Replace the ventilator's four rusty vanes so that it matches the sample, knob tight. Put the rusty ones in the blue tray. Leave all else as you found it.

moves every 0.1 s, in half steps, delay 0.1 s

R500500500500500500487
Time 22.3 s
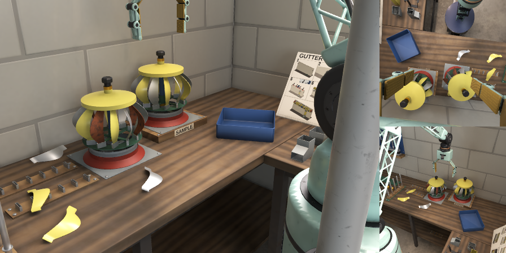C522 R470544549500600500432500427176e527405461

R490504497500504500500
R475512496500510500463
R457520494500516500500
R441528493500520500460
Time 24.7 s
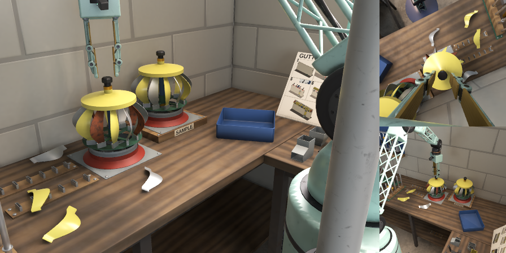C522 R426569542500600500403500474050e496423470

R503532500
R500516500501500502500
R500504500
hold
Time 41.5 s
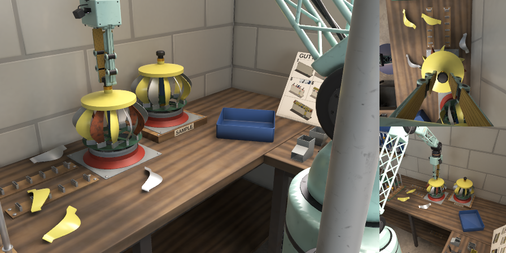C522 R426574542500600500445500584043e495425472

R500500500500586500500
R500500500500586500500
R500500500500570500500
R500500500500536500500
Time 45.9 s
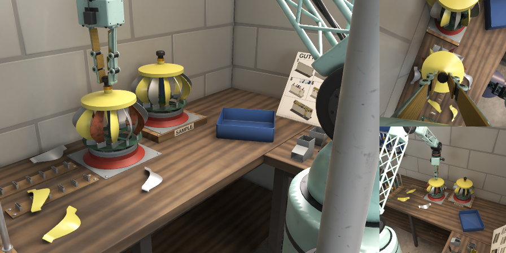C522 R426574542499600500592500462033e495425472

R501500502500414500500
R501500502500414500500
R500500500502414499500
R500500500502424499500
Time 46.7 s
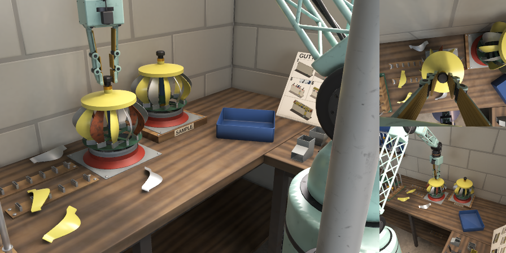C522 R426574542500600500584500555033e495425472

hold
R500500500500500500510
R500500500500500500509
hold
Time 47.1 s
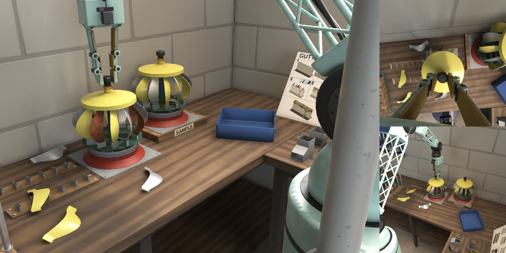C522 R426574542500600500583500555034e495425472

hold
R500500500500512500500
R500500500500542500500
R500500500500570500500
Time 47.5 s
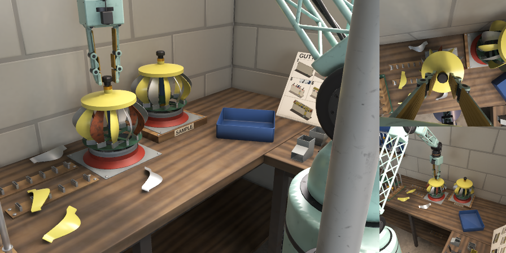C522 R426574542500600500587500550043e495425472

R500500500500584500500
R500500500500586500500
R500500500500586500500
R500500500500586500500
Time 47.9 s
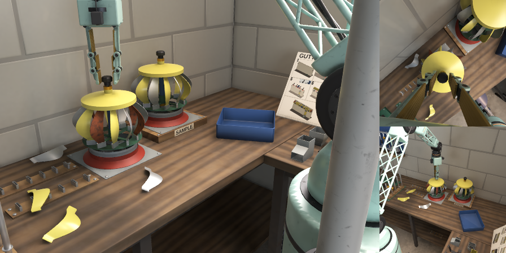C522 R426574542500600500600500492043e495425472

R500500500500586500500
R500500500500586500500
R500500500499586498500
R500500500499584498500
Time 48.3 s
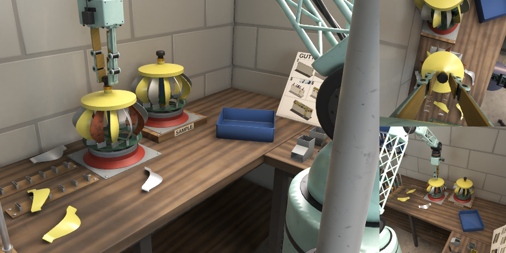C522 R426574542500600500576500435043e495425472

R498500501500584500500
R500500500500586500500
R500498500500586500500
R500500500500586500500
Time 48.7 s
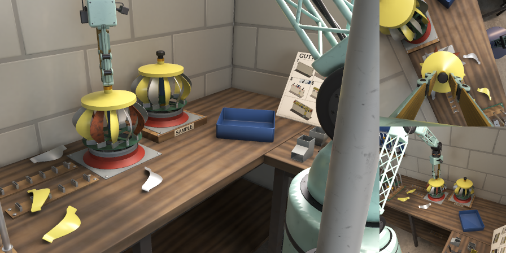C522 R426574542500600500524500403043e495425472

R500500500500586500500
R500500500500584500500
R500500500500584500500
R500500500500586500500
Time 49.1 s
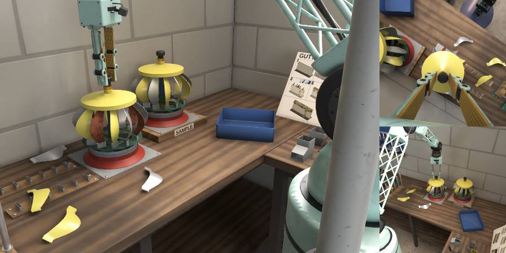C522 R426574543500600500463500407043e495425472

R500500500500586500500
R500500500500586500500
R500500500500586500500
R500500500500586500500
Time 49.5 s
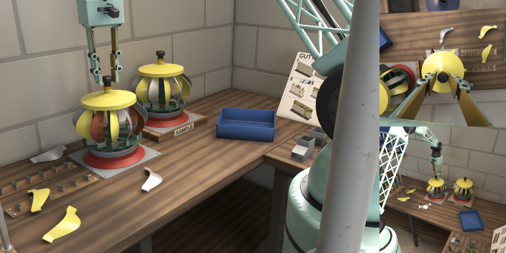C522 R426574542500600500415500447043e495425472

R500500500500586500500
R500500500500584500500
R500500500500584500500
R500500500500586500500
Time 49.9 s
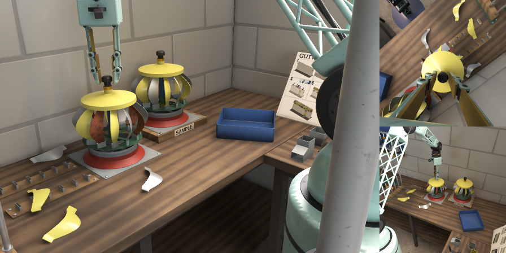C522 R426574542500600500400500499043e495425472

R500500500500586500500
R500500500500586500500
R500500500500584500500
R500500500500584500500
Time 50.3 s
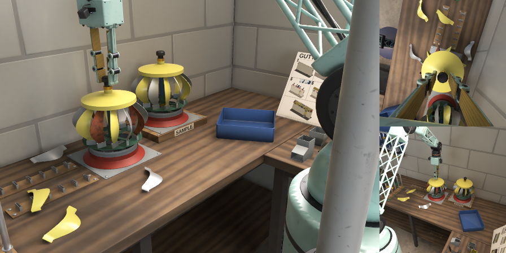C522 R426574543500600500423500564043e495425472

R500500500500586500500
R500500500500586500500
R500500500500586500500
R500500500500586500500
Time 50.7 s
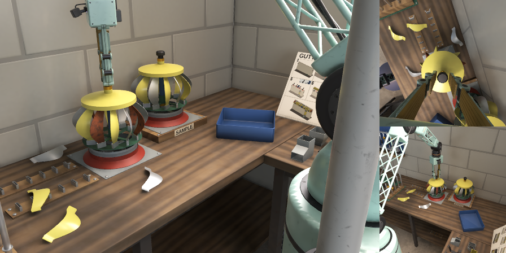C522 R426574543500600500475500597043e495425472

R500500500500580500500
R500500500500550500500
hold
R500500500500502500500
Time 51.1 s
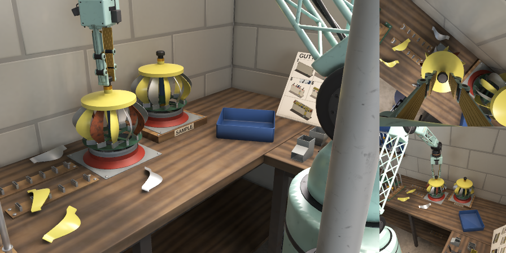C522 R426574543500600500521500598043e495425472

R500500500500500500480
hold
hold
R500500500
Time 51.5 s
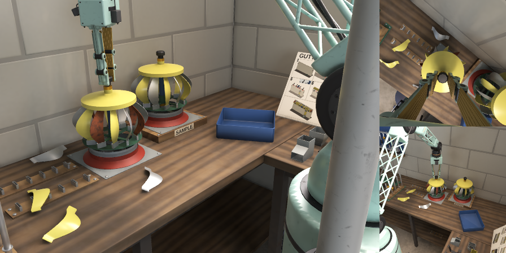C522 R426574542500600500521500598034e495425472

hold
hold
R500500500500494500500
R500500500500464500500
R500500500500432500500
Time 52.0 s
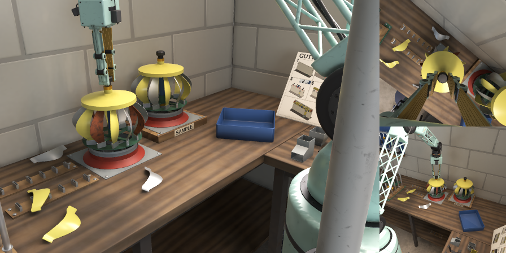C522 R426574542500600500520500598033e495425472

R501500502500418500500
R501500502500416500500
R500500500500414500500
R500500500500414500500
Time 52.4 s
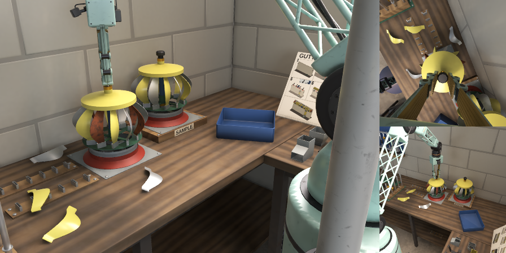C522 R426574542500600500466500594033e495425472

R500500500500414500500
R501500502500414500500
R501500502500414500500
R500500500500414500500
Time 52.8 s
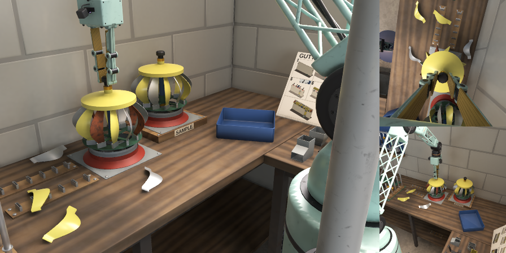C522 R426574542500600500422500563033e495425472

R500500500500414500500
R500500500500416500500
R501500502500416500500
R501500502500414500500
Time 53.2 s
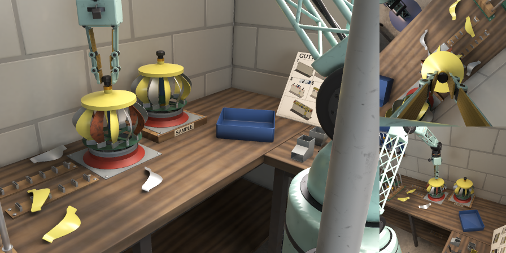C522 R426574542500600500400500497033e495425471

R500500500500414500500
R500500500500414500500
R500500500500414500500
R501500502500414500500
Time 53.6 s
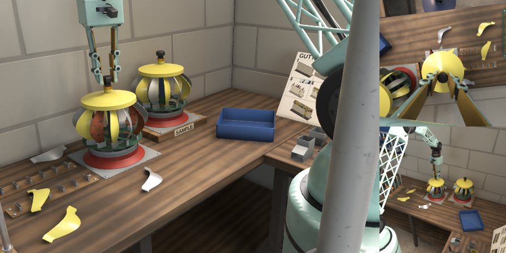C522 R426574542500600500416500446033e495425471

R501500502500416500500
R500500500500416500500
R500500500500414500500
R500500500500414500500
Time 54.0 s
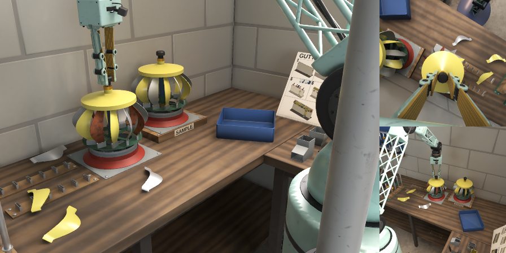C522 R426574542500600500471500404033e495425471

R501500502500414500500
R501500502500414500500
R500500500500414500500
R500500500500414500500
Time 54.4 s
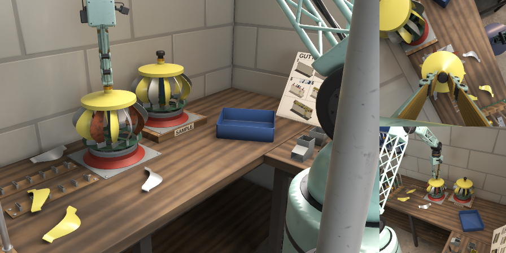C522 R426574542500600500533500405033e495425472

R500500500500414500500
R501500502500416500500
R501500502500416500500
R500500500500414500500
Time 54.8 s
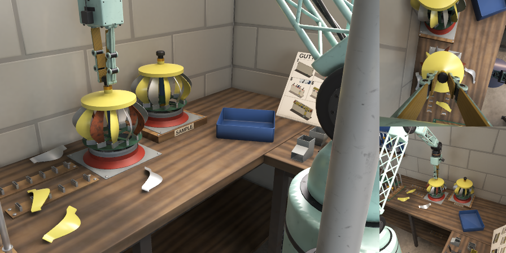C522 R426574542500600500582500442033e495425472

R500500500500414500500
R500500500500414500500
R500500500500414500500
R500500500500414500500
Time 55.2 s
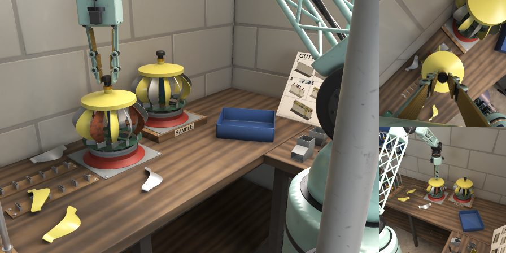C522 R426574542500600500600500501033e495425472

R500500500500416500500
R501500502500442500500
hold
hold
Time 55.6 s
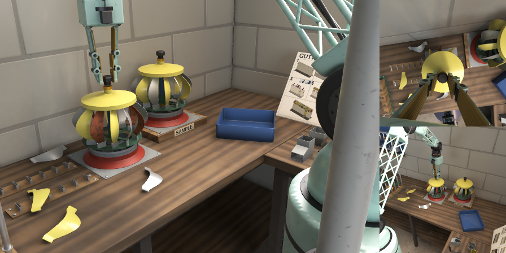C522 R426574542500600500584500554033e495425472

R500500500
R500500500500500500510
R500500500500500500509
hold
hold
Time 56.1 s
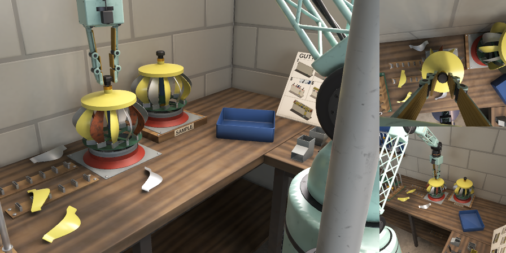C522 R426574542500600500583500555039e495425472

R500500500500502500500
R500500500500528500500
R500500500500562500500
R500500500500582500500
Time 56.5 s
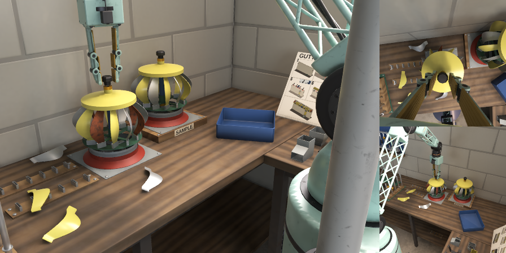C522 R426574542500600500587500549043e495425472

R500500500500586500500
R500500500500586500500
R500500500500586500500
R500500500500586500500
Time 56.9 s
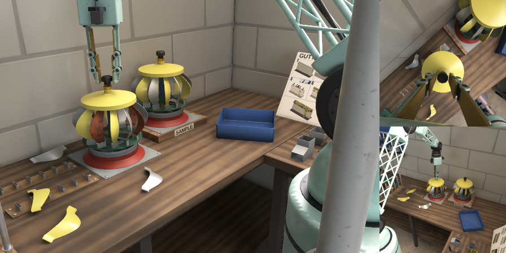C522 R426574542500600500600500490043e495425472

R500500500500584500500
R500500500500584500500
R500500500500586500500
R500500500500586500500
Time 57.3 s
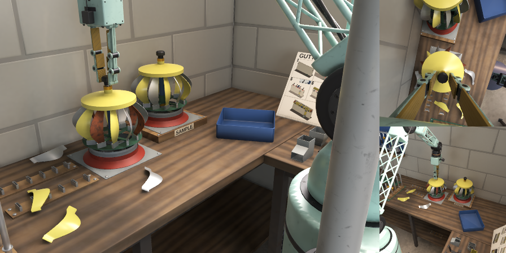C522 R426574542499600500575500434043e495425472

R500500500499586498500
R500500500499586498500
R498500501500586500500
R500500500500584500500
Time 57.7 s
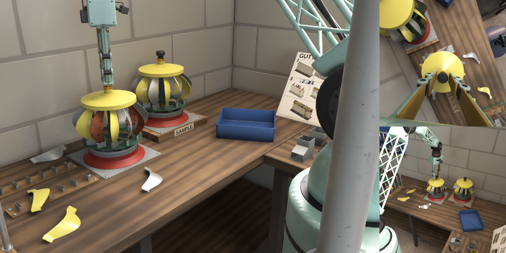C522 R426574542500600500522500402043e495425472

R500500500500584500500
R500500500500586500500
R500500500500586500500
R500500500500586500500
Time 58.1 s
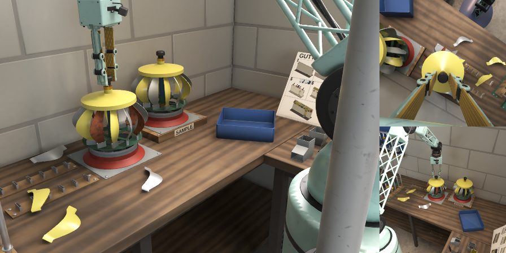C522 R426574543500600500461500408043e495425472

R500500500500584500500
R500500500500584500500
R500500500500586500500
R500500500500586500500
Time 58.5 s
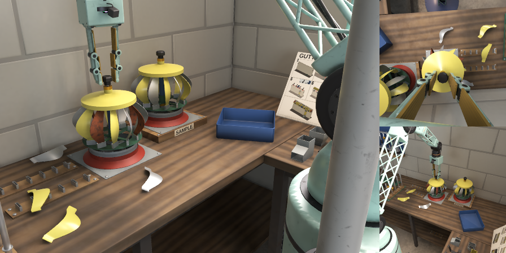C522 R426574542500600500415500448043e495425472

R500500500500586500500
R500500500500584500500
R500500500500584500500
R500500500500586500500
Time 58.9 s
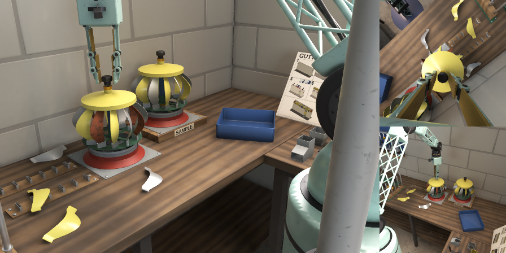C522 R426574543500600500400500508043e495425472

R500498500500586500500
R500500500500586500500
R500500500500586500500
R500500500500586500500
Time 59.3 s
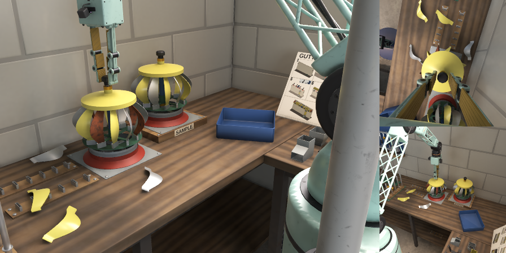C522 R426574543500600500419500559043e495425472

R500500500500584500500
R500500500500584500500
R500500500500586500500
R500500500500586500500
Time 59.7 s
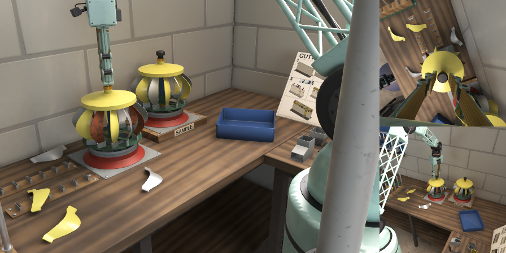C522 R426573542500600500476500597043e495425472

R500500500500564500500
R500500500500530500500
hold
R500500500500498500480
